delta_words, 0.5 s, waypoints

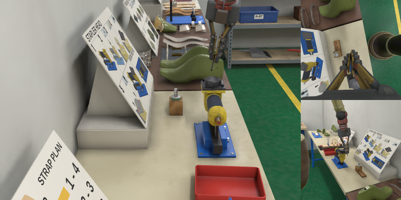R 188 351 1188, -9 96 26, 97 14 -20, 3. Base. Camera 1355, -1 39 92, 100 3 0

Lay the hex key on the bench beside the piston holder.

R left 2 down 107 away 50 tipaway 5 cw 25 tipleft 2 close 3 B500500500
